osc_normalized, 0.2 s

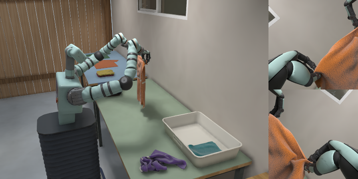R 607 -98 491, 21 17 -96, 95 20 24, 0, tips 15 30 105, 18 45 106, 3 39 104. L 607 88 488, 20 -18 -96, -96 17 -23, 0, tips 16 -35 103, 18 -53 104, 3 -42 107. Base. Camera -59 -1574 939, 33 86 -38, 93 -37 -3

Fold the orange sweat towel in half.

[0.000, 0.000, 0.000, 0.000, 0.000, 0.000, 1.00, 0.000, 0.000, 0.000, 0.000, 0.000, 0.000, 0.000, 0.000, 0.000, 0.000, 0.000, 0.000, 0.000, 0.000, 0.000, 1.00, 0.000, 0.000, 0.000, 0.000, 0.000, 0.000, 0.000, 0.000, 0.000, 0.000, 0.000, 0.000]
